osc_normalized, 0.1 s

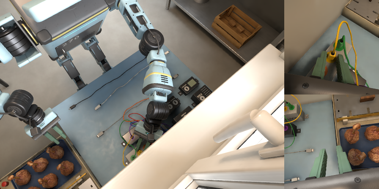R 476 -335 197, 57 6 -82, 10 -99 0, 22. L 708 -107 99, 30 -65 -70, -91 -41 -1, 22. Base. Camera 780 -191 991, -28 27 -92, 64 77 3

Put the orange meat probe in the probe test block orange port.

[0.000, 0.000, 0.000, 0.000, 0.000, 0.000, 0.60, 0.000, 0.000, 0.000, 0.000, 0.000, 0.000, 0.60, 0.000, 0.000, 0.000]
